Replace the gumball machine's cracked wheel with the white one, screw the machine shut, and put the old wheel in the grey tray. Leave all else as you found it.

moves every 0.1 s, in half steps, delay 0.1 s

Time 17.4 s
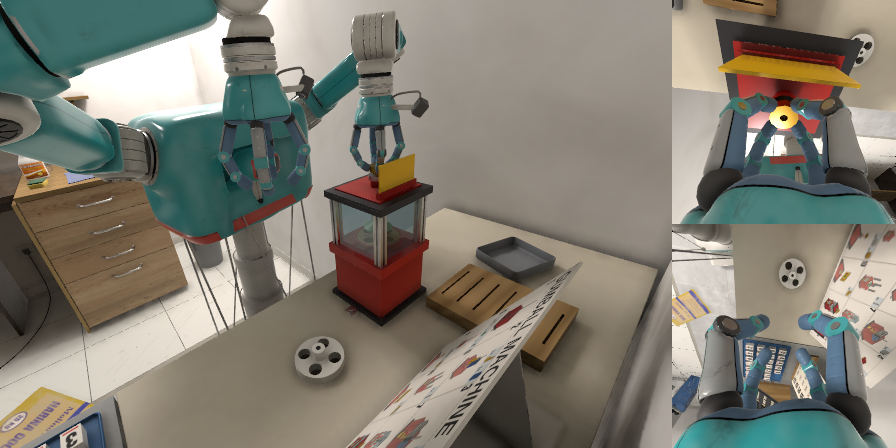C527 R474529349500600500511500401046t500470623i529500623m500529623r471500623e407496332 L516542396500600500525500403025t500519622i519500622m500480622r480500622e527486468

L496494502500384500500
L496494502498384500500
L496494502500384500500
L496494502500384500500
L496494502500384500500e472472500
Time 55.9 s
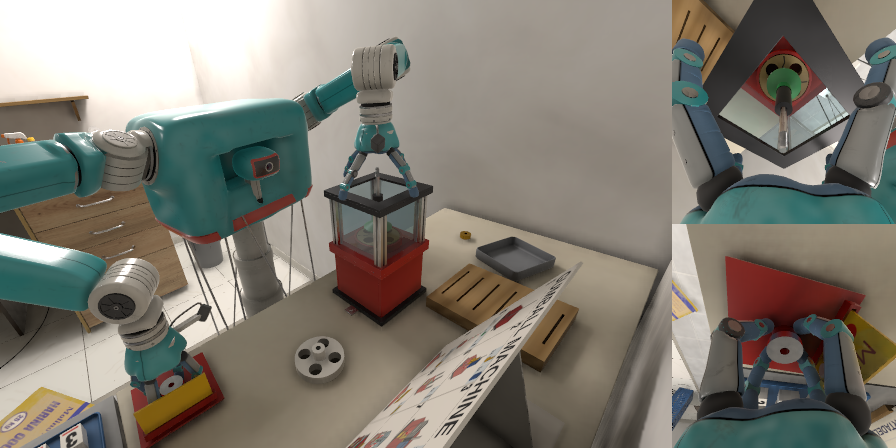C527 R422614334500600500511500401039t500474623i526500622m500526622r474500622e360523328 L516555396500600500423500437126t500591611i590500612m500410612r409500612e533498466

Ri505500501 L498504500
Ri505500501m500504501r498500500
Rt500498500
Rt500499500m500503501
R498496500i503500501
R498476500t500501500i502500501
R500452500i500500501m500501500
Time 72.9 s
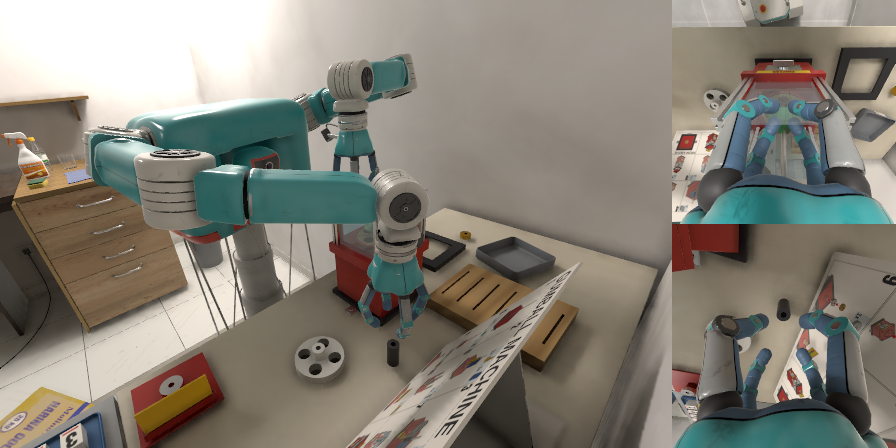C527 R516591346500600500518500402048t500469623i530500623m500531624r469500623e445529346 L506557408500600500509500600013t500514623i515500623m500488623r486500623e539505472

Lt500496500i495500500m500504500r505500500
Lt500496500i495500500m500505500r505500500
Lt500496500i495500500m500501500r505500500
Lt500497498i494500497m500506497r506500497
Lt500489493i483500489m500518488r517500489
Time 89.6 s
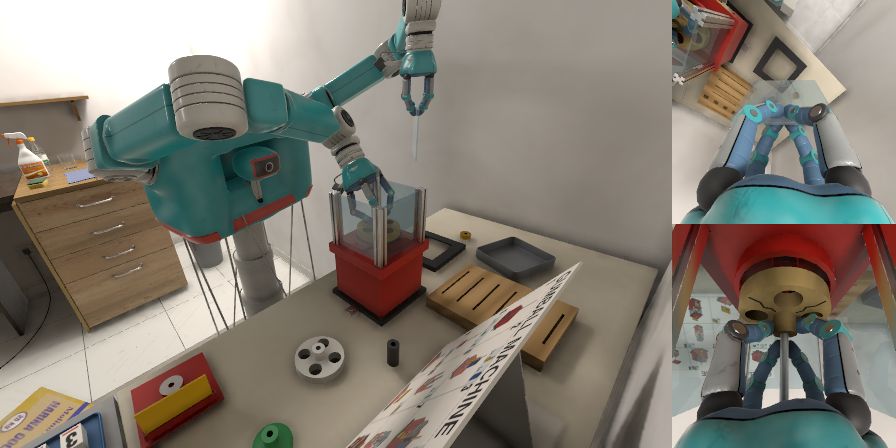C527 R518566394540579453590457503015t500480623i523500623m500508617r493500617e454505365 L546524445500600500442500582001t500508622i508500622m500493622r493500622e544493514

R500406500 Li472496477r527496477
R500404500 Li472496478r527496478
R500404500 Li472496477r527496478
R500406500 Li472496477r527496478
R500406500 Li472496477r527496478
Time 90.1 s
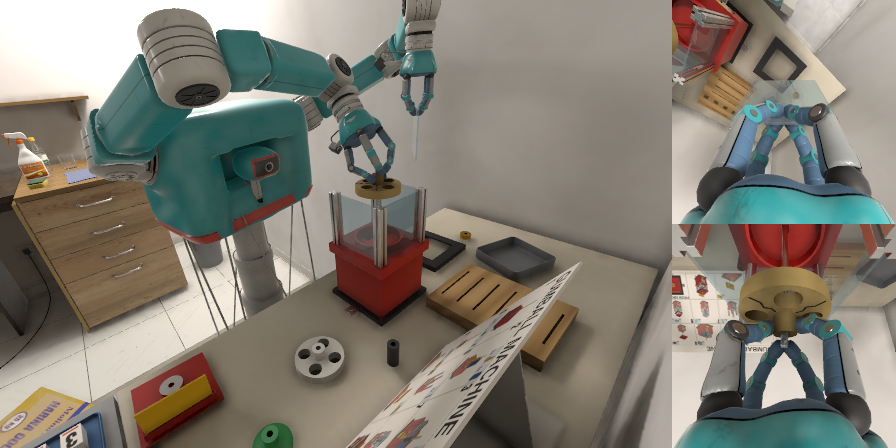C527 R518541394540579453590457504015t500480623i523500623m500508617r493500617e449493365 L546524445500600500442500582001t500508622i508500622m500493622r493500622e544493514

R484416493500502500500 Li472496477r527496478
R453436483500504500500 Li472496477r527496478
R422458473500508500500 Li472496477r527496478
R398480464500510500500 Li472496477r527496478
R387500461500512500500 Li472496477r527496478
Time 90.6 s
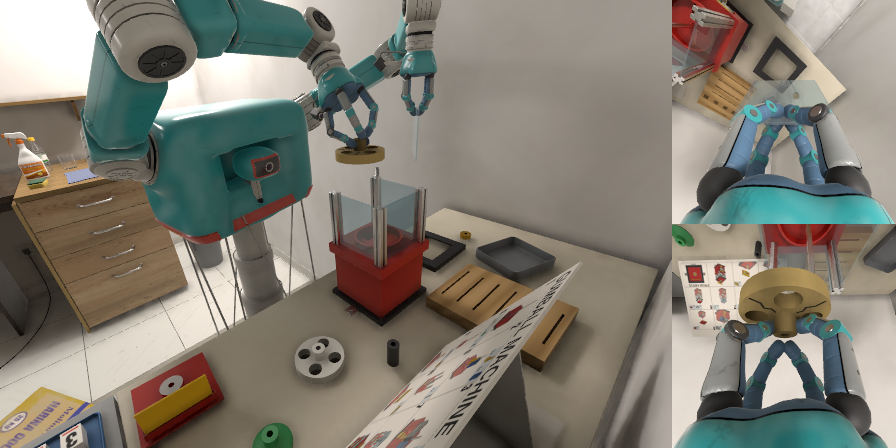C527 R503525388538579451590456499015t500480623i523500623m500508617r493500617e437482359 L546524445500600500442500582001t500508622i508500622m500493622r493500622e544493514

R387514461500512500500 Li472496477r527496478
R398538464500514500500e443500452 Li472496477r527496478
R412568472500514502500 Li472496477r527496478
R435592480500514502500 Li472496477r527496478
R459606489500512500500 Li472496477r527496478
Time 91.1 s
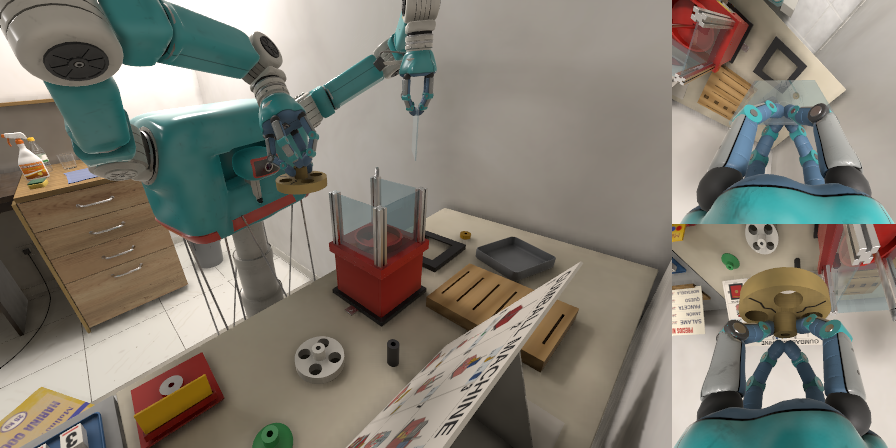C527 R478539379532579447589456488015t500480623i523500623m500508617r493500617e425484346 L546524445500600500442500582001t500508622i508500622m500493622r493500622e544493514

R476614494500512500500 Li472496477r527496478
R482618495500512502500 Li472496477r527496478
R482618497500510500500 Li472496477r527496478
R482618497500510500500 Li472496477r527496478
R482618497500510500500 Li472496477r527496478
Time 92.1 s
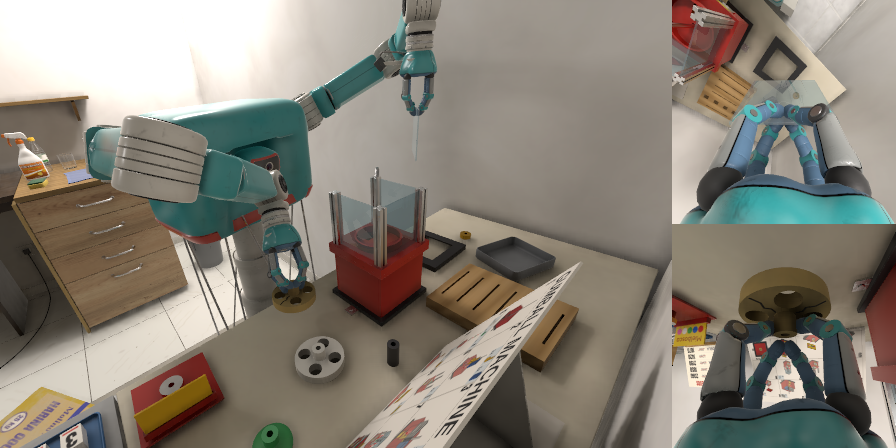C527 R470599376521579442586457472015t500480623i523500623m500508617r493500617e443523345 L546524445500600500442500582001t500508622i508500622m500493622r493500622e544493514

R498548502 Li472496477r527496478
R498532502 Li472496477r527496478
R498520500 Li472496477r527495478
R498514502 Li472496477r527495478
R498508502 Li472496477r527495478
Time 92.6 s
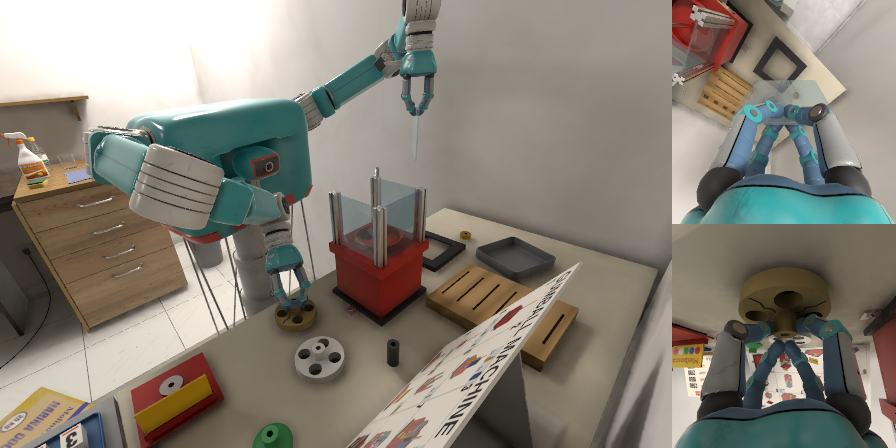C527 R469608376521579442586457472015t500480623i523500623m500508617r493500617e444529346 L546524445500600500442500582001t500508622i508500622m500493622r493500622e544493514

R498502500 Li472496477r527495478
Li472495477r527495478
Li472495477r527495478
Li472495477r527495478
R500498502t500506498i491500497m500499500r501500500 Li472495477r527495478
Rt500500501i499500500m500499500r501500500 Li472495477r527495478
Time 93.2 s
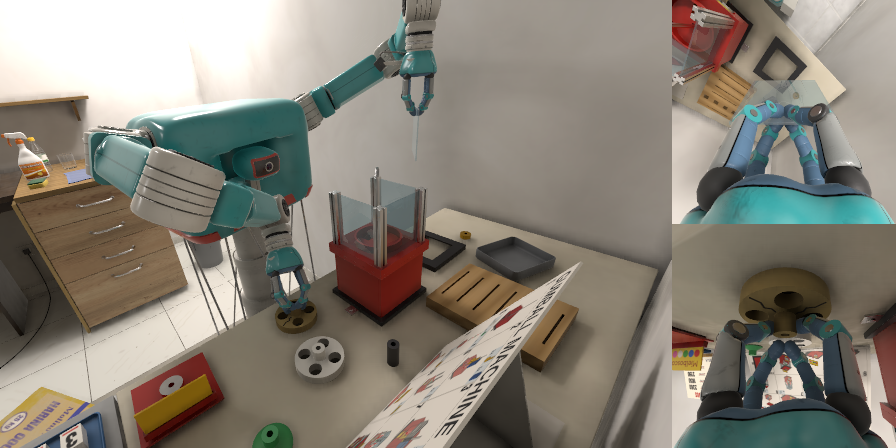C527 R469609376521579442586457472015t500480623i523500623m500508617r493500617e444530346 L546524445500600500442500582001t500508622i508500622m500493622r493500622e544493514

Rt500499500i501500500m500502500r498500500 Li472495477r527495478
R498498500t500498499i503500500m500503500r497500500 Li472495477r527495478
Rt500497499i504500500m500504500r496500500 Li472495477r527495478
Rt500492500i508500500m500512503r487500503 Li472495477r527495478
Rt500490500i509500500m500516504r483500504 Li472495477r527495478
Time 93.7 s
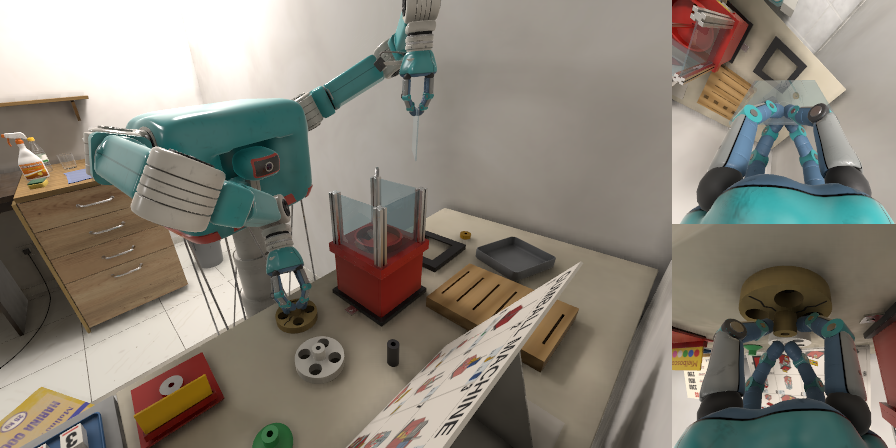C527 R469609376521579442586457472021t500477623i526500623m500511618r491500617e444530346 L546524445500600500442500582001t500508622i508500622m500493622r493500622e544493514

Rt500494500i506500500m500516504r484500504 Li472495477r527495478
Rt500498500i500500499m500511503r488500503 Li472495477r527495478
Rt500501500i498500500m500507502r493500502 Li472495477r527495478
R498484502r495500501 Li472495477r527495478
R500460502r497500501 Li472495477r527495478
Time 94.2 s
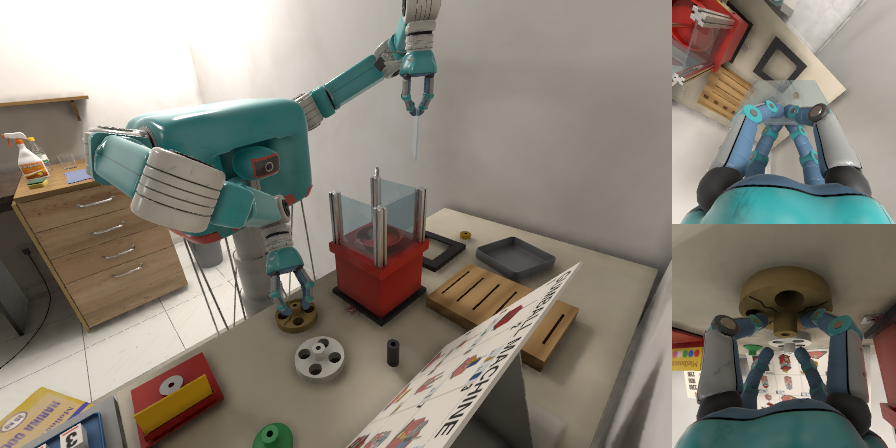C527 R469609376521579442586457472046t500469623i532500623m500529623r472500622e444530346 L546524445500600500442500582001t500508622i508500622m500493622r493500622e544493514

R500436500m500502500 Li472495477r527495478
R500420498 Li472495477r527495478
R508432475500492500500 Li472495477r527495478
R522466442500478500500 Li472495477r527495478
R533498414500466500500 Li472495477r527495478
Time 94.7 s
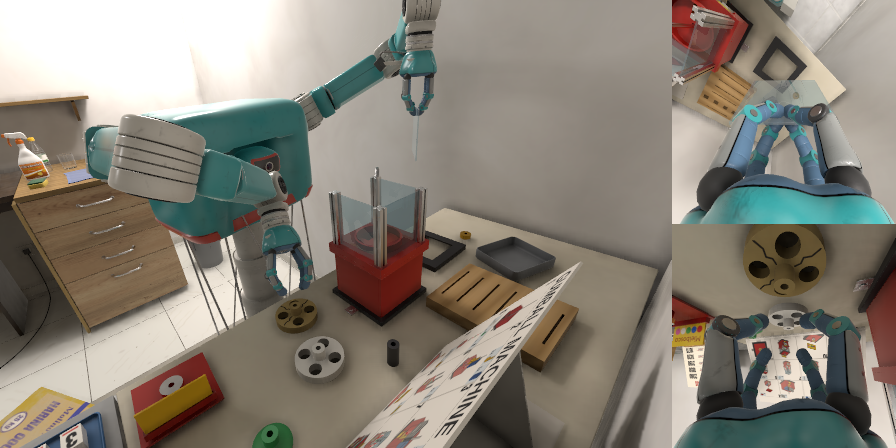C527 R471593372524579444587457476048t500469623i531500623m500531623r469500623e437516341 L547524445500600500442500582001t500508622i508500622m500493622r493500622e544493514

R536514404500462500500 Li472495477r527495478
R533518414500466500500 Li472495477r527495478
R524514438500474500500 Li472495477r527495478
R514506465500484500500 Li472495477r527495478
R503500486 Li472495477r527495478
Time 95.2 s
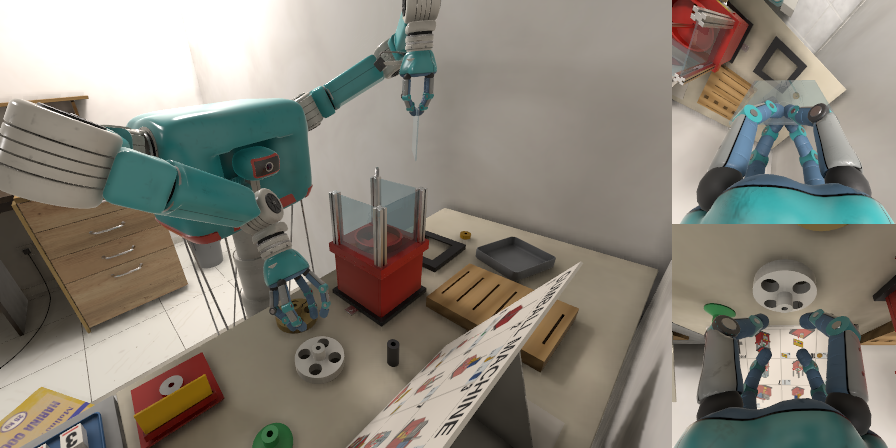C527 R480597352539579452590457502048t500469623i531500623m500531623r469500623e421514331 L546524445500600500442500582001t500508622i508500622m500493622r493500622e544493514

Li472495477r527495478
R498498502 Li472495477r527495478
Li472495477r527495478
Li472495477r527495478
Lt500486491i472495477r527495478
Li472495477r527495478
Li472495477r527495478
Li472495477r527495478
Li472495477r527495478
R502482500 Li472495477r527495478
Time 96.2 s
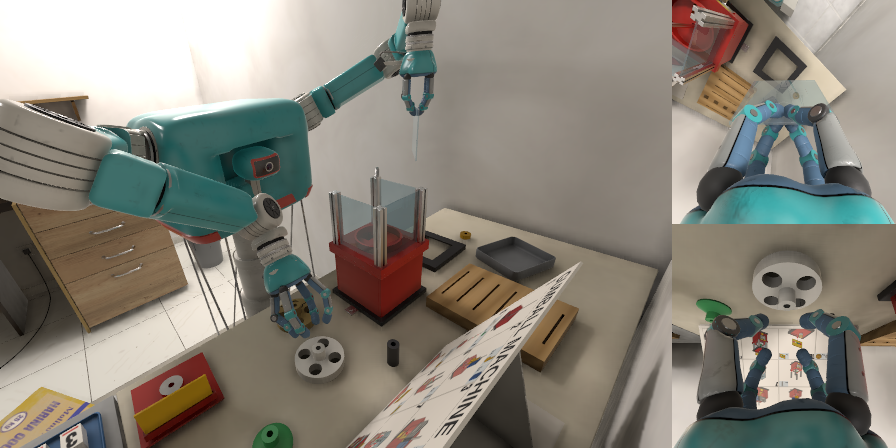C527 R480597351539579453590457503048t500469623i531500623m500531623r469500623e421514331 L546524445500600500442500582002t500508622i508500622m500493622r493500622e544493514

R506456496 Li472495477r527495478
R511466489 Li472495477r527495478
R519510483 Li472495477r527495478
R517548483 Li472495477r527495478
R511562491 Li472495477r527495478
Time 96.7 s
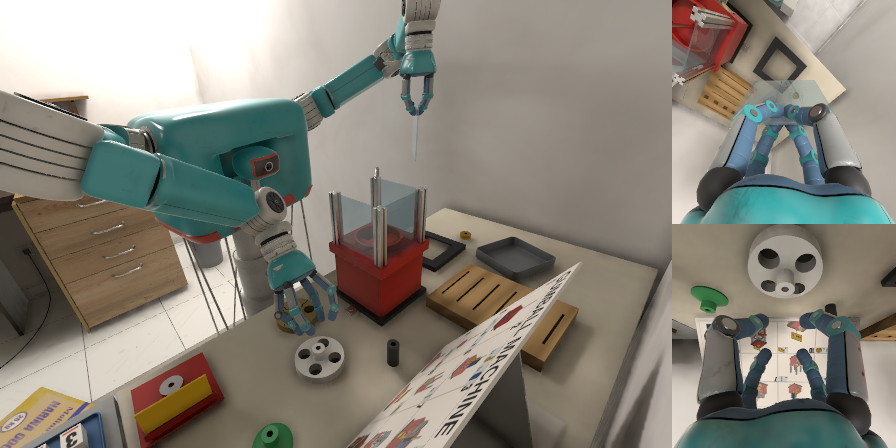C527 R483595348539579453590457503048t500469623i531500623m500531623r469500623e420511331 L546524445500600500442500582002t500508622i508500622m500493622r493500622e544493514

R504558498 Li472495477r527495478
R498548502e516532503 Li472495477r527495478
R496532502 Li472495477r527495478
R498514500 Li472495477r527495478
Li472495477r527495478
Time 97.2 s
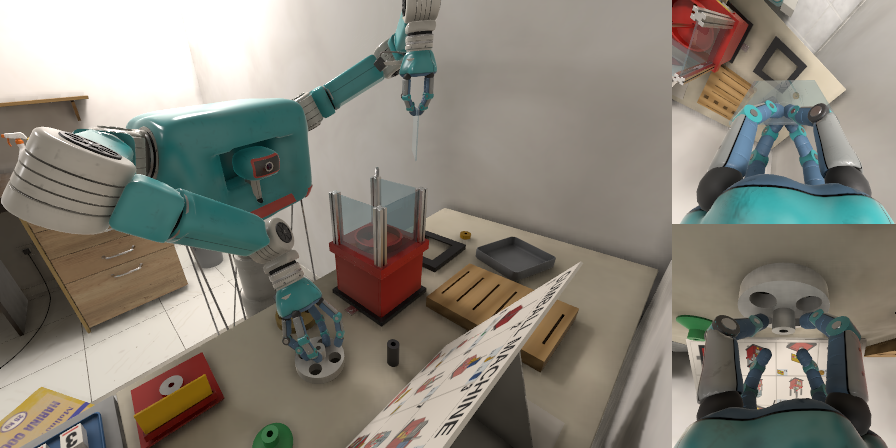C527 R484609347539579453590457503048t500469623i531500623m500531623r469500623e424521332 L547524445500600500442500582002t500508622i508500622m500493622r493500622e544493514

Li472495477r527495478
Li472495477r527495478
Rt500508500i492500500m500493500r508500500 Li472495477r527495478
Rt500512500i488500500m500489500r512500500 Li472495477r527495478
Rt500512500i488500500m500489500r512500500 Li472495477r527495478
Rt500501499i498500499m500499499r502500499 Li472495477r527495478
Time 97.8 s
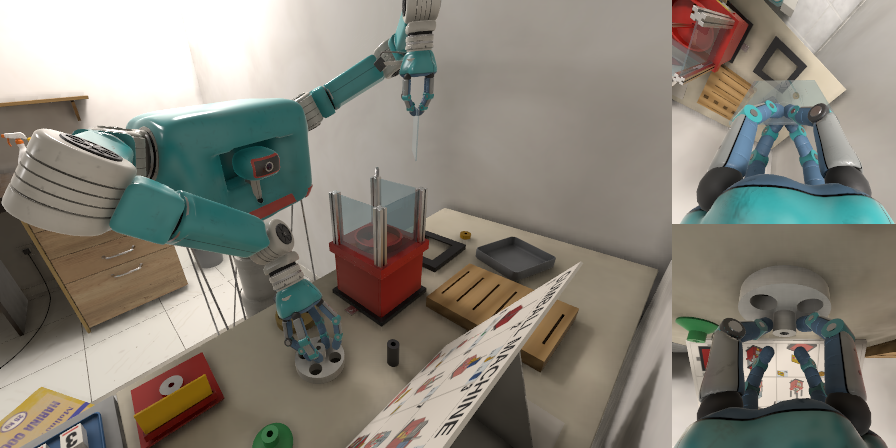C527 R484609347539579453590457503035t500477623i525500624m500525623r476500623e424521332 L546524445500600500442500582002t500508622i508500622m500493622r493500622e544493514

Rt500503497i493500496m500496497r505500497 Li472495477r527495478
Rt500507495i487500493m500491495r509500494 Li472495477r527495478
Rt500510495i485500493m500488495r512500494 Li472495477r527495478
Rt500511496i485500494m500489496r511500495 Li472495477r527495478
Rm500494498r506500498 Li472495477r527495478
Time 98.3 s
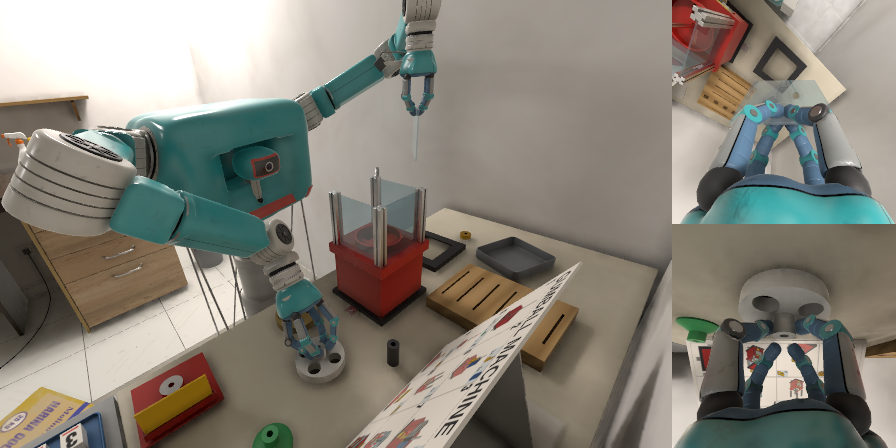C527 R484609347539579453590457503022t500478622i522500622m500514618r488500618e424521332 L546524445500600500442500582002t500508622i508500622m500493622r493500622e544493514

Li472495477r527495478
R500488502r500500501 Li472495477r527495478
R500474502 Li472495477m500529475r527495478
R500452502 Li472495477r527495478
R500430502 Li472495477r527495478
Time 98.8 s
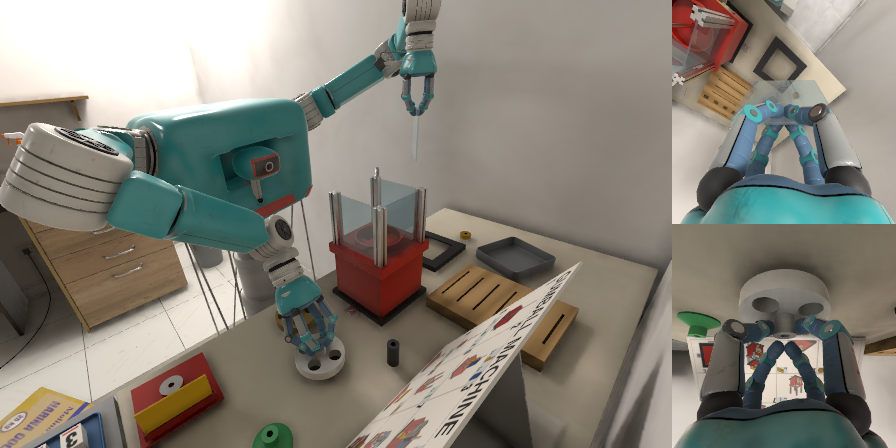C527 R484605347539579453590457503018t500479622i522500622m500510617r491500617e424520331 L547524445500600500442500582002t500508622i508500622m500493622r493500622e544493514

R505412510 Li472495477r527495478
R511398517 Li472495477r527495478
R518390523 Li472495477r527495478
R518388525 Li472495477r527495478
R518386527 Li472495477r527495478
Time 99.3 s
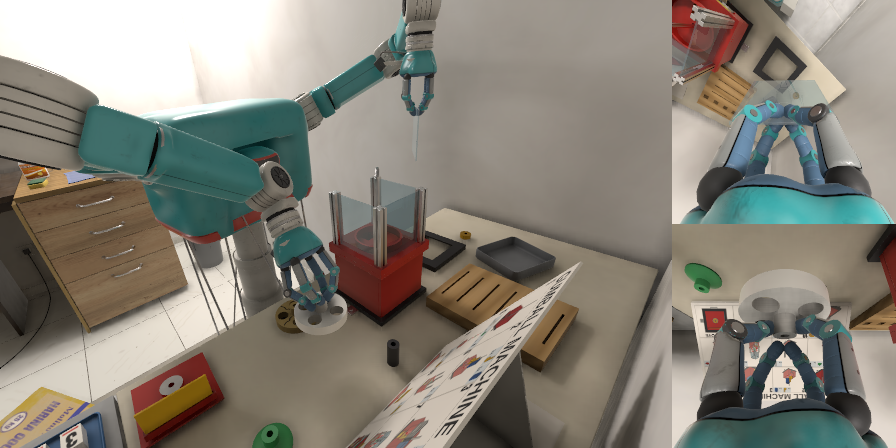C527 R488577352539579453590457503017t500479622i522500622m500510617r491500618e420500334 L547524445500600500442500582002t500508622i508500622m500493622r493500622e544493514

R518386527 Li472495477r527495478
R518386527e490436529 Li472495477r527495478
R518388527e490440531 Li472495477r527495478
R522388529e494448530 Li472495477r527495478
R524392535e502454534 Li472495477r527495478
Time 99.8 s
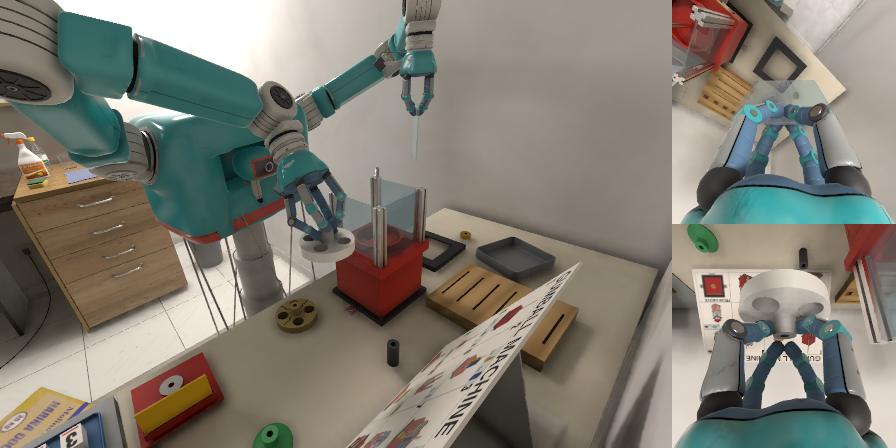C527 R492550358539579453590457503017t500479622i522500622m500510617r491500618e417487340 L546524445500600500442500582002t500508622i508500622m500493622r493500622e544493514

R533400546e519458543 Li472495477r527495478
R544416561e537464552 Li472495477r527495478
R553438577e556472561 Li472495477r527494478
R560462586 Li472495477r527494478
R564480590 Li472495477r527494478
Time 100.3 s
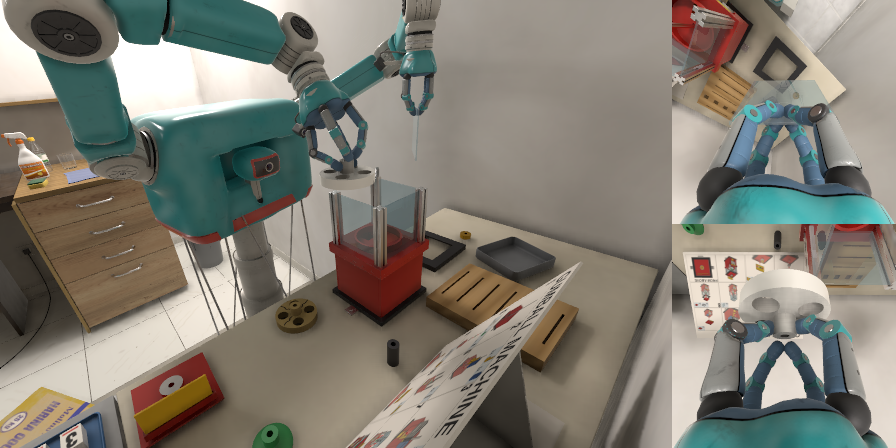C527 R505528376539579453590457503017t500479622i522500622m500510617r491500618e429476357 L546524445500600500442500582002t500508622i508500622m500493622r493500622e544493514

R564492588 Li472495477r527494478
R553496577 Li472495477r527494478
R536498556 Li472495477r527494478
R520496533 Li472495477r527494478
R507496514 Li472495477r527494478
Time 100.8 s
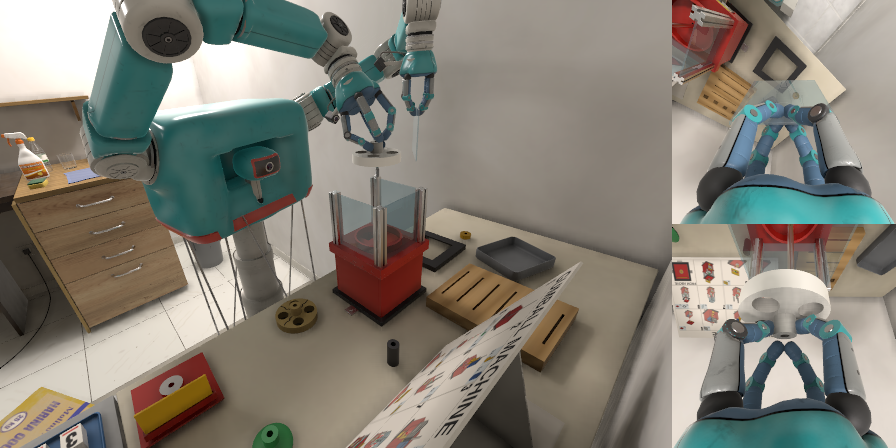C527 R518528394539579453590457503017t500479622i522500622m500510617r491500618e442477372 L547524445500600500442500582002t500508622i508500622m500493622r493500622e544493514

R500496502500498498500 Li472495477r527494478
Li472495477r527494478
Li472495477r527494478
Li472495477r527494478
R498498502 Li472495477r527494478
R498502502 Li472494477r527494478
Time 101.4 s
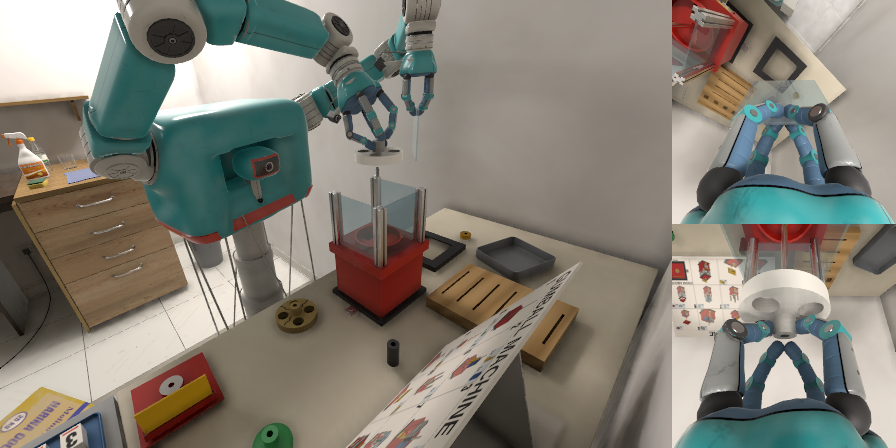C527 R518528394540579453590457503017t500479622i522500622m500510617r491500618e442477372 L546524445500600500442500582002t500508622i508500622m500493622r493500622e544493514

R496506502 Li472494477r527494478
R496508500502500498500 Li472494477r527494478
R496508500 Li472494477r527494478
R496508500502500500500 Li472494477r527494478
R496508502 Li472494477r527494478
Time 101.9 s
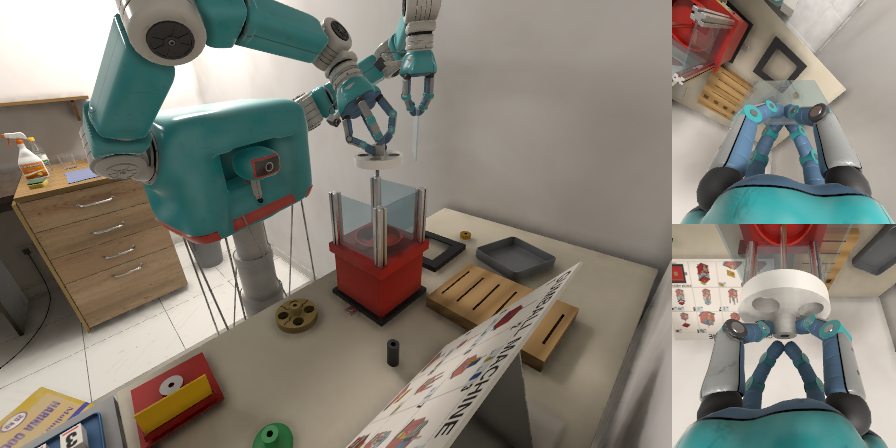C527 R518530394541579454590456503017t500479622i522500622m500510617r491500618e442478371 L546524445500600500442500582002t500508622i508500622m500493622r493500622e544493514

R498508502 Li472494477r527494478
R498510502 Li472494477r527494478
R498510502 Li472494476r527494478
R498496502 Li472494476r527494478
Li472494476r527494478
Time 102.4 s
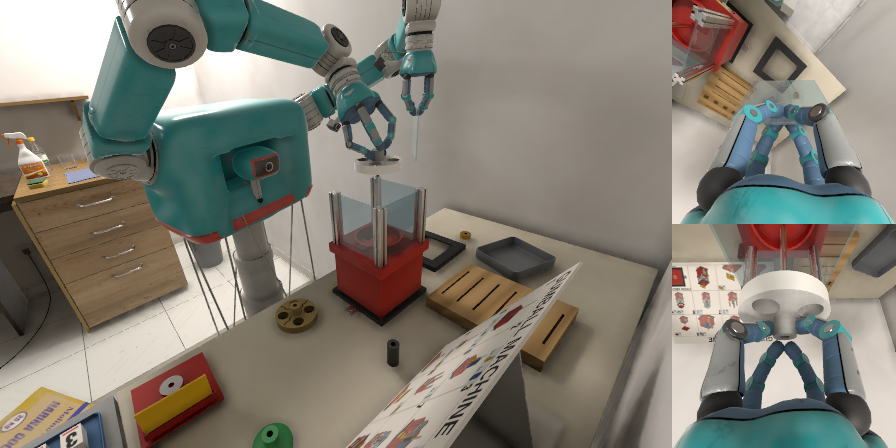C527 R518532394541579455590455503017t500479622i522500622m500510617r491500618e443479371 L546524445500600500442500582002t500508622i508500622m500493622r493500622e544493514

R500498500500500500500 Li472494477r527494478
R498498500 Li472494477r527494478
Li472494476r527494478
Li472494476r527494478
Li472494476r527494478
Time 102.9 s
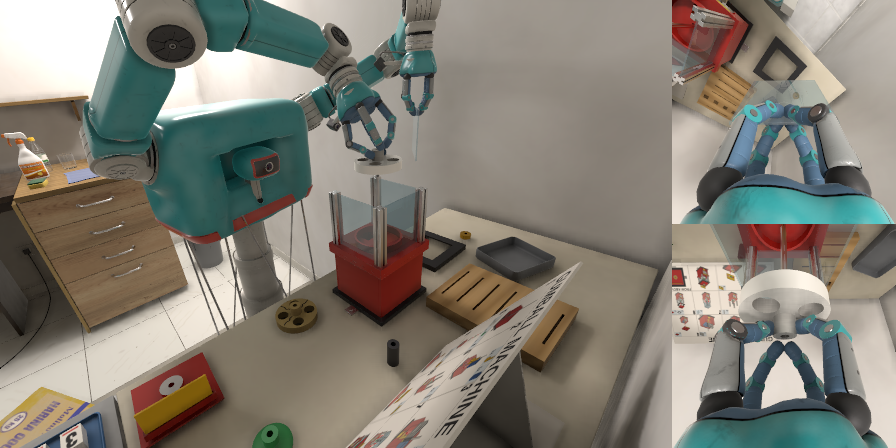C527 R518532394540579455590456503017t500479622i522500622m500510617r491500618e443479371 L546524445500600500442500582002t500508622i508500622m500493622r493500622e544493514

R498500502 Li472494476r527494478
R498502502 Li472494476r527494478
R498506502 Li472494476r527494478
R498510500 Li472494476r527494478
R498514500 Li472494476r527494478
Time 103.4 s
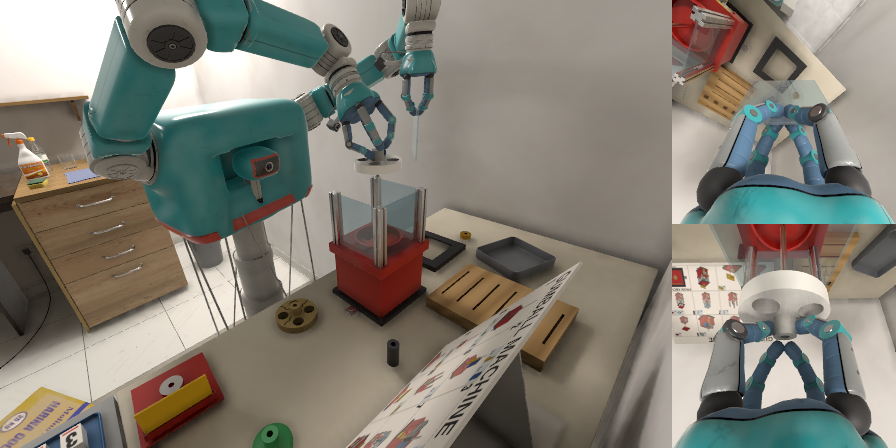C527 R518532394541579455590456503017t500479622i522500622m500510617r491500618e443479371 L546524445500600500442500582002t500508622i508500622m500493622r493500622e544493514

R500496500 Li472494476r527494478
Rt500507497r501500499 Li472494476r527494478
R500498500 Li472494476r527494478
Li472494476r526494478
Li472494476r526494478
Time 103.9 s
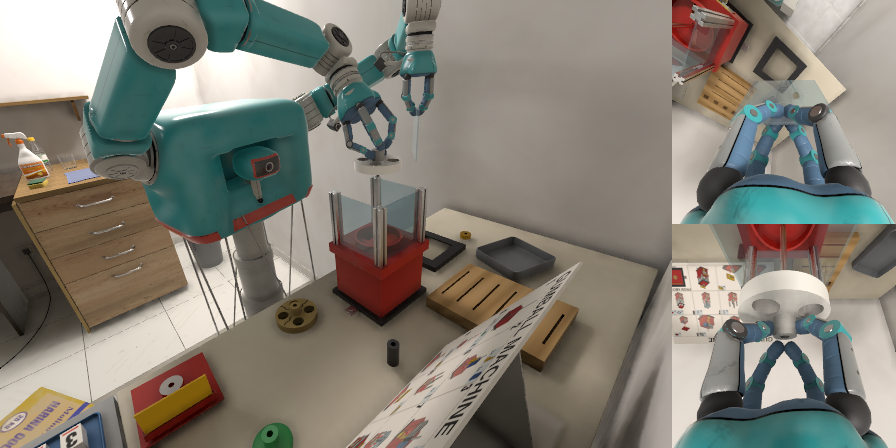C527 R518532394540580455590456503017t500479622i522500622m500510617r492500617e443479371 L547524445500600500442500582002t500508622i508500622m500493622r493500622e544493514

Li472494476r526494478
Li472494477r526494479
R498502502 Li472494477r526494479
Li472494477r526494479
Li472494477r526494479
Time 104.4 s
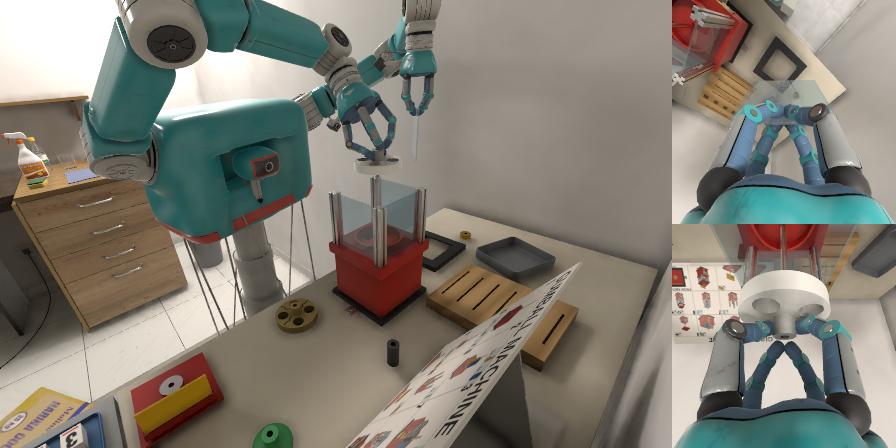C527 R518532394541579455590456503018t500479622i522500622m500510617r492500617e443479371 L546524445500600500442500582002t500508622i508500622m500493622r493500622e544493514

R498504500 Li472494477r526494479
R500502500 Li472494477r526494479
R498500502 Li472494477r526494479
R496500502 Li472494477r526494479
R498498502 Li472494477r526494479
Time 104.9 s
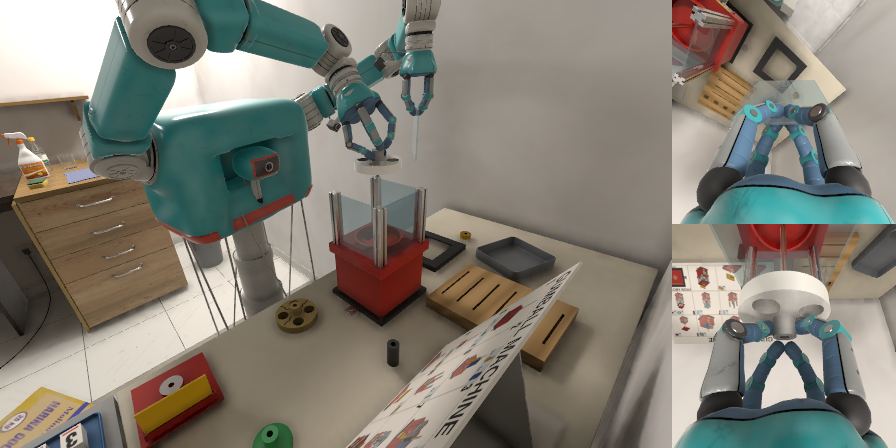C527 R518532394541579455590456503017t500479622i522500622m500510617r492500617e443479371 L546524445500600500442500582002t500508622i508500622m500493622r493500622e544493514

R500496502 Li472494477r526494479
R500498502 Li472494477r526494479
R502498502 Li472494477r526494479
R502496498 Li472494477r526494479
R498496500 Li472494477r526494479
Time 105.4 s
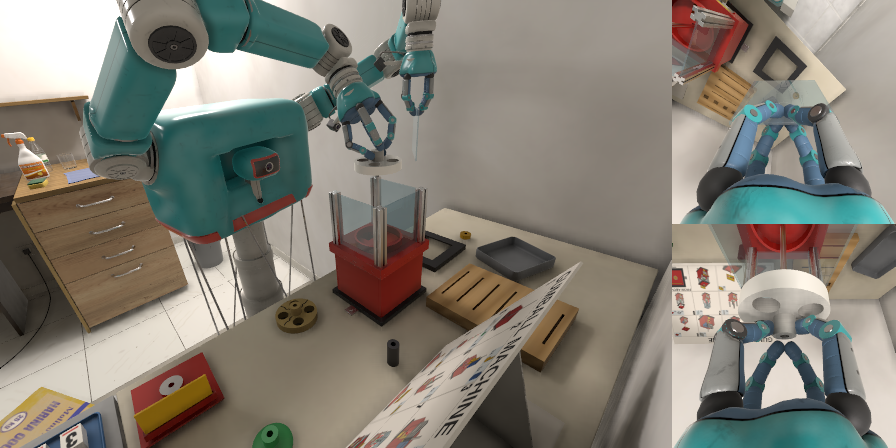C527 R518532394540580455590456503018t500479622i522500622m500510617r492500617e443479371 L546524445500600500442500582002t500508622i508500622m500493622r493500622e544493514

R496500502 Li472494477r526494479
R496502504 Li472494477r526494479
R498504502 Li472494477r526494479
R498506502 Li472494477r526494479
R498506500 Li472494477r526494479
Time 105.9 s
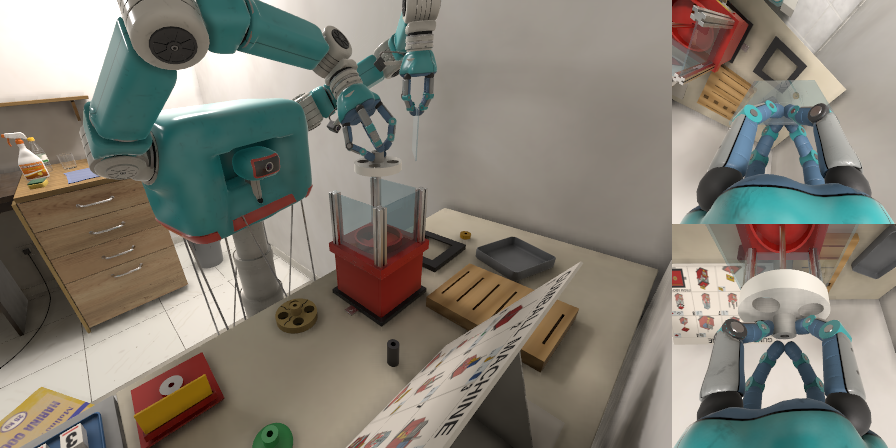C527 R518533394540579455590456503018t500479622i522500622m500510617r492500617e443480371 L546524445500600500442500582002t500508622i508500622m500493622r493500622e544493514

R498506500 Li472494477r526494479
R498506502 Li472494477r526494479
R498506502 Li472494477r526494479
R498506500 Li472494477r526494479
R498508500 Li472494477r526494479
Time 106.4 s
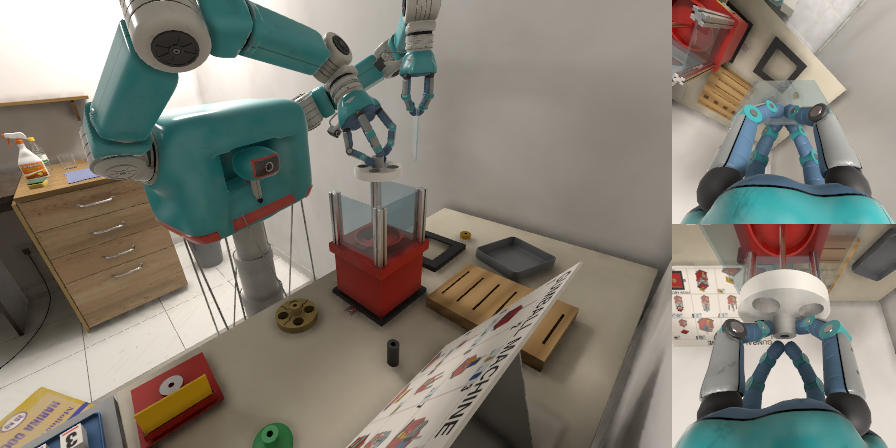C527 R518536394540579455590456503018t500479622i522500622m500510617r492500617e444480370 L546524445500600500442500582002t500508622i508500622m500493622r493500622e544493514

R498508502 Li472494476r526494479
R498506502 Li472494476r526494479
R498506502 Li472494476r526494479
R498506500 Lt500487491i472494476r526494479
R498506500 Li472494476r526494479
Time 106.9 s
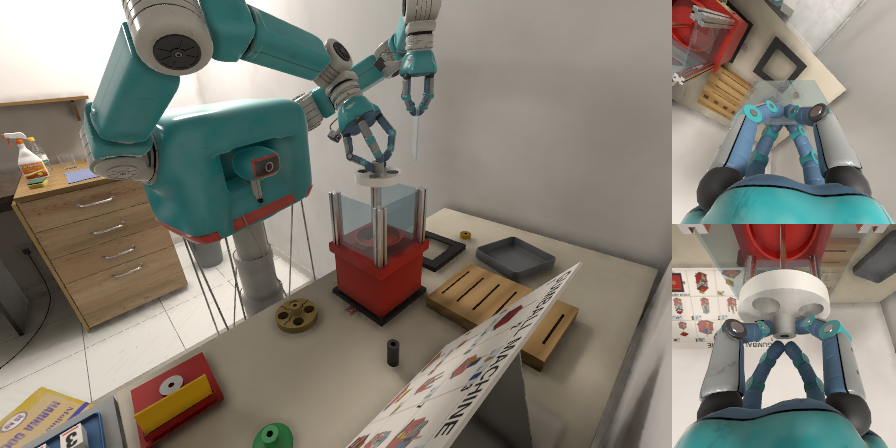C527 R518538394540579455590456503018t500479622i522500622m500510617r492500617e445481370 L546524445500600500442500582002t500508622i508500622m500493622r493500622e544493514

R498506502498500500500 Li472494476r526494479
R498508502 Li472494477r526494479
R498506502 Li472494477r526494479
R498506500 Li472494477r526494479
R498506500i485500493 Li472494477r526494479
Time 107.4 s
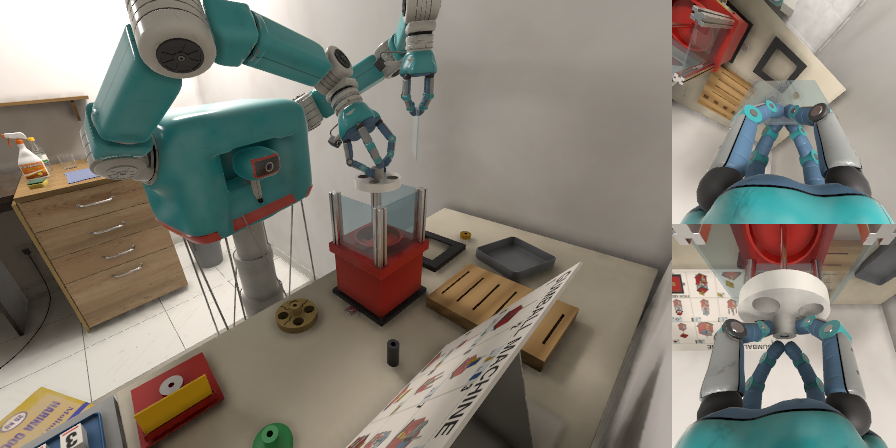C527 R518541394540579454590456503018t500479622i522500622m500510617r492500617e445482370 L547524445500600500442500582002t500508621i508500622m500493622r493500622e544493514

R498506502 Li472494477r526494479
R498506502 Li472494477r526494479
R498506500 Li472494477r526494479
R498506500 Li472494477r526494479
R498506500 Li472494477r526494479
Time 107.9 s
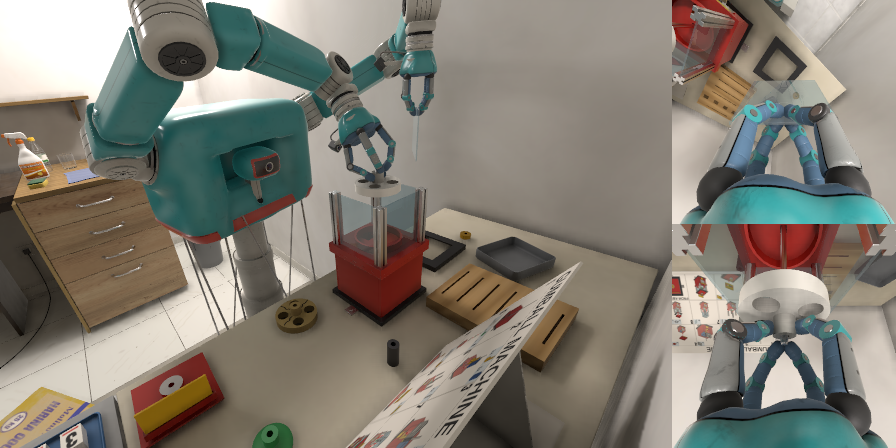C527 R518543394540579454590456503018t500479622i522500622m500510617r492500617e446483370 L546524445500600500442500582002t500508621i508500622m500493622r493500622e544493514

R498508500 Lt500487492i472494477r526494479
R498508502 Li472494477r526494479
R498506502 Li472494477r526494479
R498506500 Li472494477r526494479
R498506500 Li472494477r526494479
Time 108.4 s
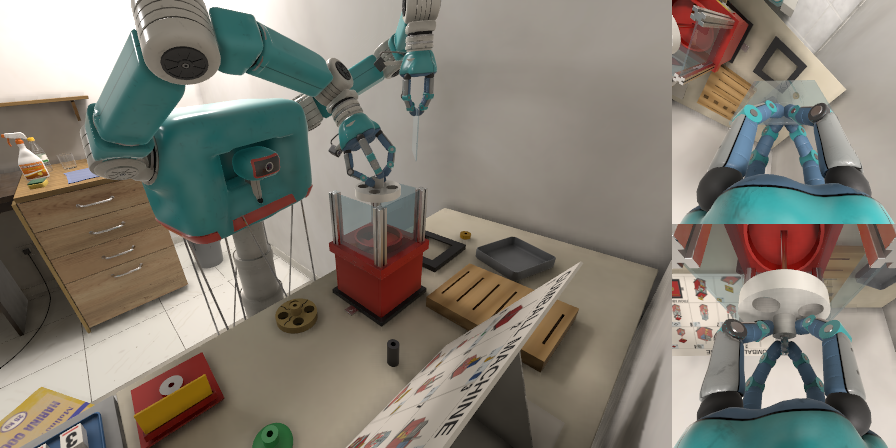C527 R518546394540579454590456503018t500479622i522500622m500510617r492500617e447484370 L546524445500600500442500582002t500508622i508500622m500493622r493500622e544493514

R498506502 Li472494477r526494479
R500506502 Li472494477r526494479
R500506500 Li472494476r526494479
R498506500 Li472494476r526494479
R498506500 Li472494476r526494479
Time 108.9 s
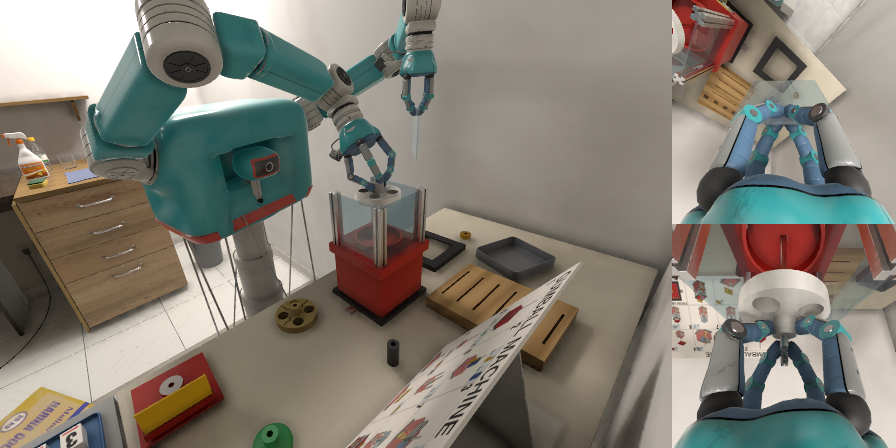C527 R518548394540579454590456503018t500479622i522500622m500510617r492500617e447485370 L546524445500600500442500582002t500508622i508500622m500493622r493500622e544493514

R498508500 Li472494476r526493479
R498508500 Li472494476r526493479
R498506500 Li472494476r526493479
R498506500 Li472494476r526493479
R498506500 Li472494476r526493479
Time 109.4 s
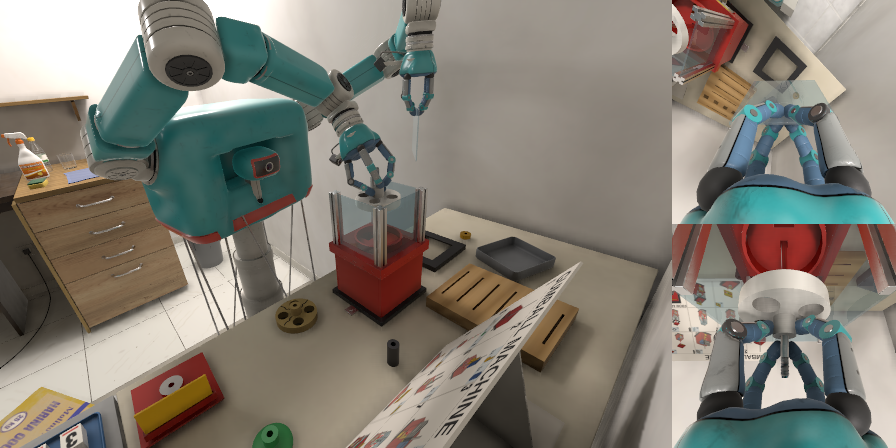C527 R518551394540579454590456503018t500479622i522500622m500510617r492500617e448487370 L546524445500600500442500582002t500508622i508500622m500493622r493500622e544493514

R498504500498500500500 Li472494476r526493479
Li472494476r526493479
Li472494476r526493479
Li472494476r526493479
R498496502i485499493 Li472494476r526493479
Ri485499493 Li472494476r526493479
Ri485499493 Li472494476r526493479
Ri485499493 Li472494476r526493479
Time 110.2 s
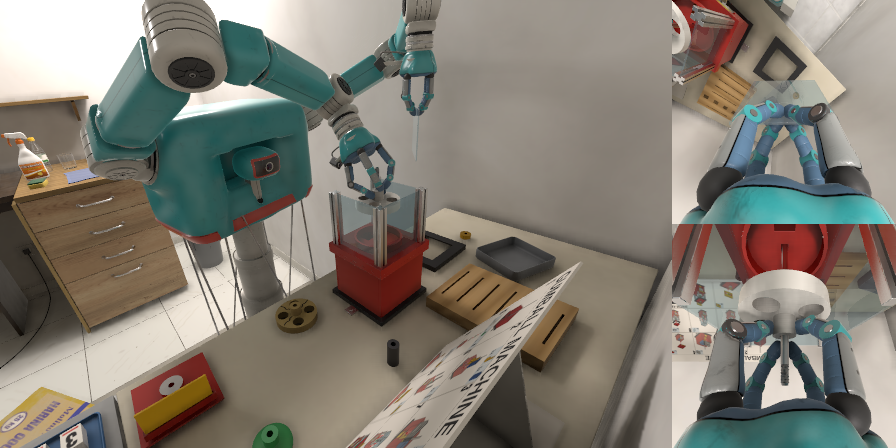C527 R518552394540579453590456503018t500479622i522500622m500510617r492500617e449487370 L546524445500600500442500582002t500508622i508500622m500493622r493500622e544493514

Ri485499493 Li472494476r526493479
Ri485498493 Li472494476r526493479
Ri485498493 Li472494476r526493479
Ri485498493 Li472494476r526493479
Ri485498493 Li472494476r526493479
Ri485498493 Li472494476r526493479
Ri485498493 Li472494476r526493479
Ri485498493 Li472494477r526493480
Ri485498493 Li472494477r526493480
Ri485498493 Li472494476r526493479
Ri485498493 Li472494476r526493479
Ri485498493 Li472494476r526493479
Ri485498493 Li472494476r526493479
Ri485498493 Li472494476r526493479
Ri485498493 Li472494476r526493479
Ri485498493 Li472494476r526493479
Ri485498493 Li472494476r526493479
Ri485498493 Li472494476r526493480
Ri485498493 Li472494476r526493480
R498496500498500500500i485498493 Li472494476r526493480
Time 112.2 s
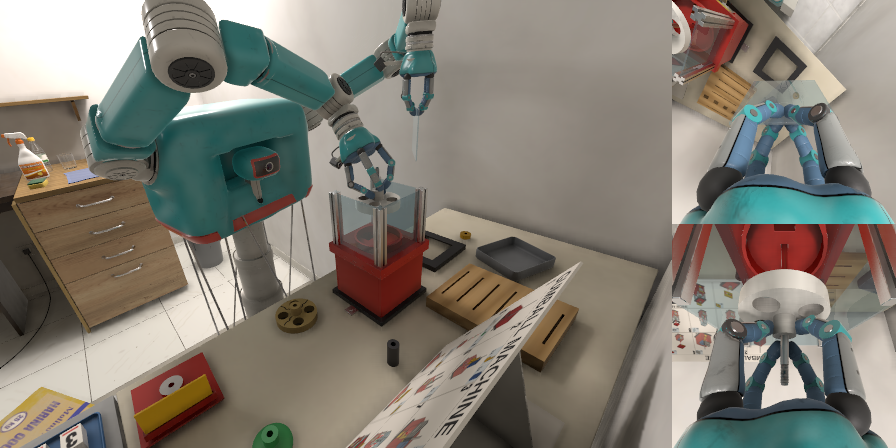C527 R518552394540579453590456503018t500479622i522500622m500510617r492500617e449487370 L546524445500600500442500582002t500508622i508500622m500493622r493500622e544493514

Ri485498493 Li472494476r526493480
Ri485498493 Li472494476r526493480
Ri485497493 Li472494476r526493480
Ri485497493 Li472494476r526493480
Ri485497493 Li472494476r526493480
Ri485497493 Li472494476r526493480
Ri485497493 Li472494476r526493480
Ri485497493 Li472494476r526493480
Ri485497493 Li472494476r526493480
R498504502i485497493 Li472494476r526493480
R498524502i485497493 Li472494476r526493480
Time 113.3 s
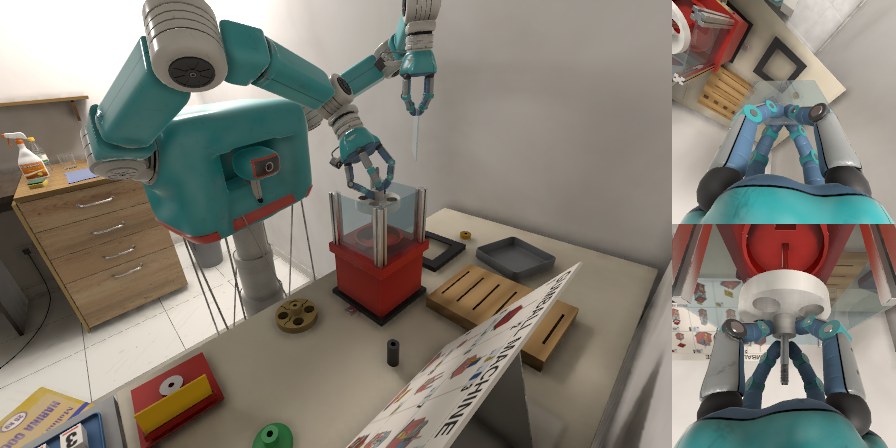C527 R518552394540578453590456504018t500479622i522500622m500510617r492500617e449487370 L546524445500600500442500582002t500508622i508500622m500493622r493500622e544493514

R498548502i485497493 Li472494476r526493480
R498568502i485497493 Li472494476r526493480
R496574502i485497493 Li472494476r526493480
R496560502i485497493 Li472494476r526493480
R498540500i485497493 Li472494476r526493480
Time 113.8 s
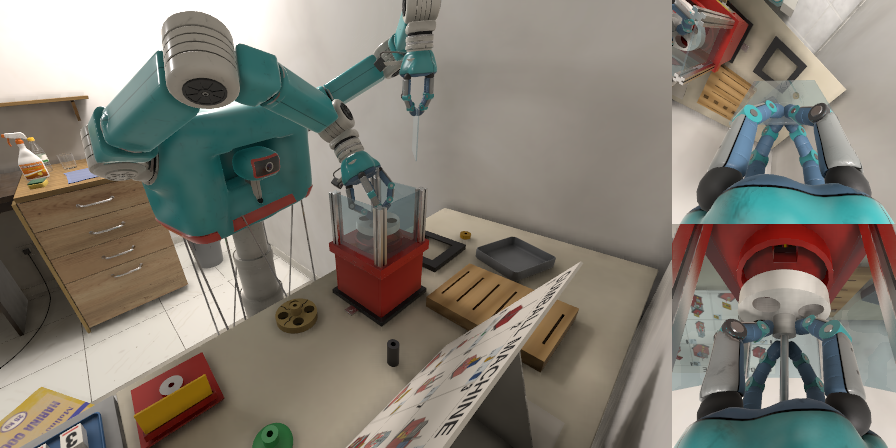C527 R517568394540579453590456504018t500479622i522500622m500510617r492500617e454496371 L547524445500600500442500582002t500508622i508500622m500493622r493500622e544493514

R498526500i485497493 Li472494476r526493480
R498516502i485497493 Li472494476r526493480
Ri485497493 Li472494476r526493480
Ri485497493 Li472494476m500530475r526493480
Ri485497493 Li472494476r526493480
